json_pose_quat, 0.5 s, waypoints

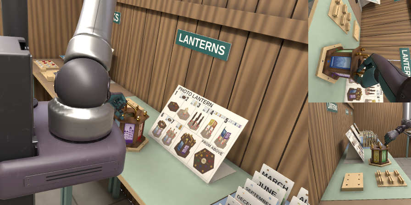R 346 398 160, 61 -29 -74, 49 87 6, 3, tips 15 32 124, 16 57 125, 7 43 66, -9 40 59, -21 38 57. Base. Camera -83 -518 646, 50 78 -37, 87 -47 16
{"arm": {"position": [0.346, 0.398, 0.160], "rotation": [0.353, 0.246, 0.900, -0.063], "gripper": 0.003, "thumb": [0.015, 0.032, 0.124], "index": [0.016, 0.057, 0.125], "middle": [0.007, 0.043, 0.066], "ring": [-0.009, 0.040, 0.059], "little": [-0.021, 0.038, 0.057]}, "base": [0.000, 0.000, 0.000]}

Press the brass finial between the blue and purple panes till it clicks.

{"arm": {"gripper": 0.013, "thumb": [0.015, 0.027, 0.124], "index": [0.015, 0.067, 0.125], "middle": [0.006, 0.043, 0.072], "ring": [-0.010, 0.040, 0.064], "little": [-0.021, 0.038, 0.058]}}
